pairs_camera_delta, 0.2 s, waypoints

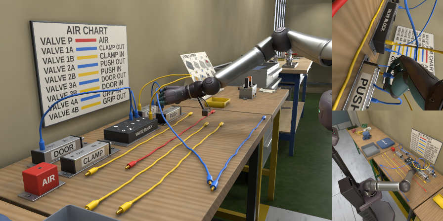R -23 -25 1295, -58 26 77, -79 6 -61, 2, tips 15 34 106, 18 58 109, 6 45 62, -10 43 56, -22 41 51. Base. Camera 366, -2 -97 -24

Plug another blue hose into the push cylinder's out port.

position x=+1 y=+3 z=-1 grip=-2 thumb thumb_x=+3 thumb_y=+8 thumb_z=-4 index index_x=+2 index_y=-11 index_z=-6 middle middle_x=+0 middle_y=+0 middle_z=+0 ring ring_x=+0 ring_y=+0 ring_z=+0 little little_x=+0 little_y=+0 little_z=+0 | base forward=+0 left=+0 turn_left=+0.0
